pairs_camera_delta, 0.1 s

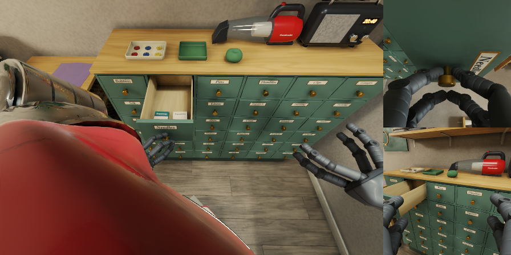R 318 36 386, -38 -70 60, 92 -33 20, 123, tips 18 -70 147, 18 69 147, -18 69 147, -18 -69 147. L -82 47 584, 73 -57 39, 0 -56 -83, 9, tips 19 13 146, 18 -13 146, -18 -7 144, -18 7 144. Camera 553, 0 -56 -83

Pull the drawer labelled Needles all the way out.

R: position x=+1 y=-19 z=+34 rotation rx=-4.6 ry=+2.1 rz=+1.9 grip=-17 thumb thumb_x=+0 thumb_y=+10 thumb_z=+0 index index_x=+0 index_y=-10 index_z=+0 middle middle_x=+0 middle_y=-10 middle_z=+0 ring ring_x=+0 ring_y=+10 ring_z=+0 | L: position x=+1 y=+4 z=-3 rotation rx=-0.2 ry=+0.1 rz=+0.0 grip=+1 thumb thumb_x=+0 thumb_y=+0 thumb_z=+0 index index_x=+0 index_y=+0 index_z=+0 middle middle_x=+0 middle_y=+0 middle_z=+0 ring ring_x=+0 ring_y=+0 ring_z=+0
